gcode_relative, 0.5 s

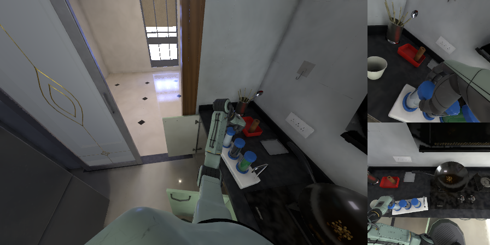R 665 260 178, 1 1 -100, 86 -52 0, 51, tips 20 20 149, 31 90 150, 8 90 150, -13 52 67. Base. Camera 84 63 765, 48 54 -69, 75 -66 0

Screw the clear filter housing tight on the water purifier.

G91 G1 X0.0 Y0.4 Z-0.2 A0.1 B-0.1 C-2.5 S53.6
M100 (thumb) -0.5 -9.2 1.0
M100 (index) 0.2 6.2 0.5
M100 (middle) 0.1 7.0 1.5
